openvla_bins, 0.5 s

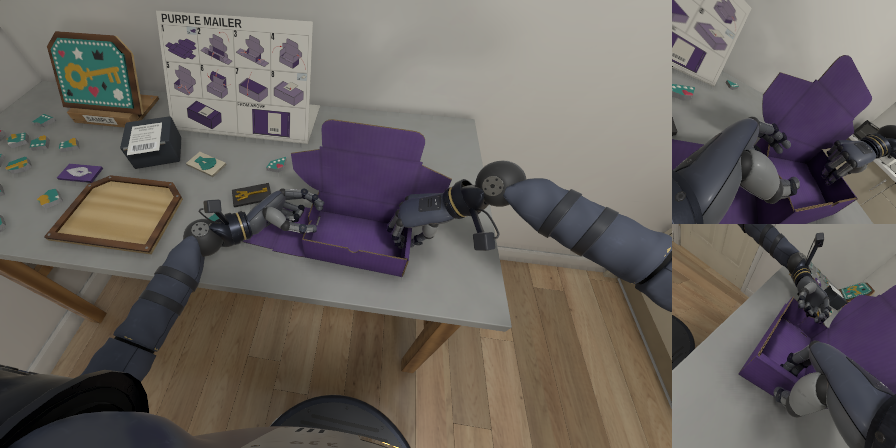R 151 38 662, -4 57 82, -98 -20 10, 5, tips 15 38 123, 23 58 124, 6 58 124, -10 43 55, -22 42 50. L -47 -18 659, 96 26 5, -20 84 -50, 43, tips 14 -17 124, 24 -75 125, 6 -75 125, -10 -40 66, -21 -39 60. Base. Camera 602, 0 -59 -81

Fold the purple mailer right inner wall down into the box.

128 135 137 128 128 128 0 129 125 129 128 129 128 128 129 128 128 128 128 128 128 128 128 128 128 128 128 128 117 129 128 128 128 128 128 128 128 128 128 128 128 128 128 128 128 128 128
